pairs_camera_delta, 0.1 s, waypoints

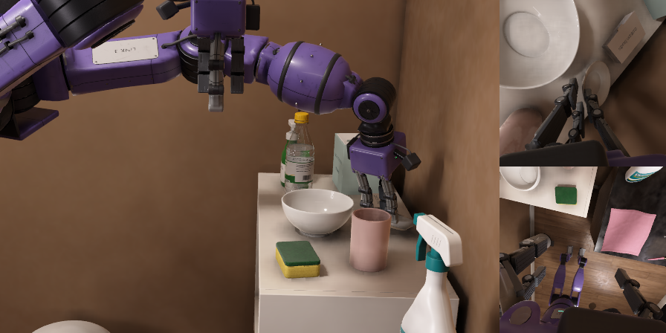R -49 -101 1094, -2 95 30, -1 30 -95, 128. L 270 85 1421, 16 84 52, 58 -51 64, 9. Camera 1381, 2 -95 -30

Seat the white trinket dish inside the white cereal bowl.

R: position x=+0 y=+0 z=+0 | L: position x=-9 y=-61 z=-18 rotation rx=+0.0 ry=+0.0 rz=+0.1 grip=-9
